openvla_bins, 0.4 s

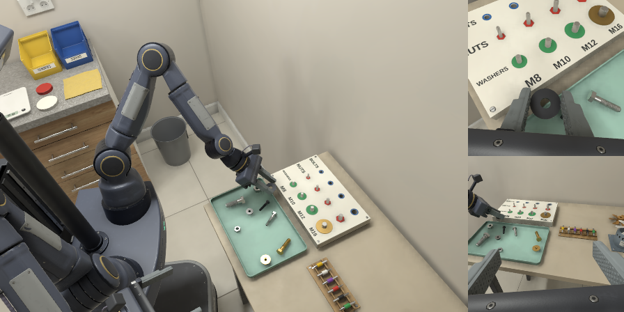R -115 293 778, 79 -25 56, 60 51 -62, 110. L 120 97 1183, 74 56 36, -26 74 -62, 36. Base. Camera 1023, -11 -66 -75

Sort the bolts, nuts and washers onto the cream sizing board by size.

128 128 128 128 128 128 255 184 147 95 128 129 132 1 128 128 128
